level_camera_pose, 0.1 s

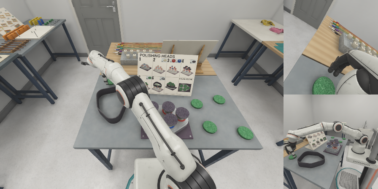R -266 662 772, 0 100 -1, 21 1 98, 94, tips 21 9 177, 34 124 178, 9 125 178, -14 57 94, -30 55 85. Base. Camera 712, 0 75 66, 100 0 0
R434665443500600499521501598094t500500500i500500500m500500500r500500500l500500500 B500500500

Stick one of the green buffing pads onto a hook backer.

R434670444500600499521501598095t500499500i500501500
